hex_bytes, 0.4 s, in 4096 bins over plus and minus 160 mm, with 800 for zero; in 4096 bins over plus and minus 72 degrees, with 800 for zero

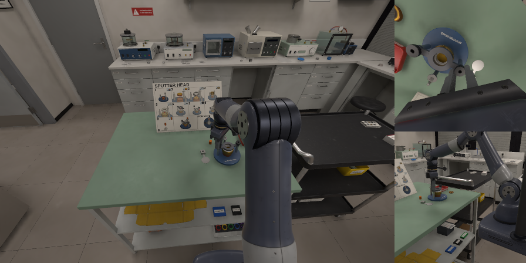R 108 555 551, 1 100 0, -56 0 -83, 24. Base. Head 3 40. Camera 649, 0 65 76, 100 0 0

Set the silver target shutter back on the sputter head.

8007FC7F0801802804AF1800800800800800
